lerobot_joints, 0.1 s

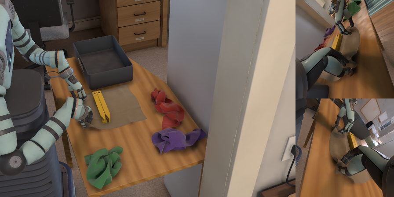R joints 10 44 -26 125 73 -76 4, 348 -150 812, 2 4 -100, 48 88 4, 14, tips 13 27 103, 18 54 105, 3 53 105. L joints 16 23 -47 127 40 -91 44, 324 16 812, 3 -3 -100, -71 71 -4, 14, tips 13 -28 103, 18 -54 105, 4 -54 105. Torso joints 255. Base. Camera 367 -1332 1877, 16 76 -63, 98 -20 0
{"right_j1.pos": 10.0, "right_j2.pos": 43.6, "right_j3.pos": -26.1, "right_j4.pos": 125.5, "right_j5.pos": 73.4, "right_j6.pos": -75.9, "right_j7.pos": 4.0, "right_grip.pos": 18, "right_thumb_x.pos": 12.7, "right_thumb_y.pos": 26.8, "right_thumb_z.pos": 103.5, "right_index_x.pos": 17.6, "right_index_y.pos": 54.0, "right_index_z.pos": 104.8, "right_middle_x.pos": 3.2, "right_middle_y.pos": 53.3, "right_middle_z.pos": 104.8, "left_j1.pos": 16.3, "left_j2.pos": 23.3, "left_j3.pos": -46.7, "left_j4.pos": 127.1, "left_j5.pos": 40.5, "left_j6.pos": -90.9, "left_j7.pos": 43.6, "left_grip.pos": 17, "left_thumb_x.pos": 12.9, "left_thumb_y.pos": -27.7, "left_thumb_z.pos": 103.4, "left_index_x.pos": 17.6, "left_index_y.pos": -54.3, "left_index_z.pos": 105.2, "left_middle_x.pos": 3.6, "left_middle_y.pos": -53.6, "left_middle_z.pos": 105.4, "t1.pos": 255.1, "forward.pos": 0.0, "left.pos": 0.0, "turn_left.pos": 0.0}

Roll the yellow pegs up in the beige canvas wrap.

{"right_j1.pos": 9.9, "right_j2.pos": 43.6, "right_j3.pos": -26.1, "right_j4.pos": 125.3, "right_j5.pos": 73.3, "right_j6.pos": -75.7, "right_j7.pos": 3.7, "right_grip.pos": 17, "right_thumb_x.pos": 12.7, "right_thumb_y.pos": 26.9, "right_thumb_z.pos": 104.5, "right_index_x.pos": 17.6, "right_index_y.pos": 52.0, "right_index_z.pos": 104.8, "right_middle_x.pos": 3.2, "right_middle_y.pos": 50.8, "right_middle_z.pos": 104.8, "left_j1.pos": 16.2, "left_j2.pos": 23.3, "left_j3.pos": -46.9, "left_j4.pos": 126.8, "left_j5.pos": 40.2, "left_j6.pos": -90.6, "left_j7.pos": 43.4, "left_grip.pos": 15, "left_thumb_x.pos": 12.9, "left_thumb_y.pos": -28.3, "left_thumb_z.pos": 103.9, "left_index_x.pos": 17.6, "left_index_y.pos": -50.8, "left_index_z.pos": 104.8, "left_middle_x.pos": 3.6, "left_middle_y.pos": -51.7, "left_middle_z.pos": 104.9, "t1.pos": 254.8, "forward.pos": 0.0, "left.pos": 0.0, "turn_left.pos": 0.0}
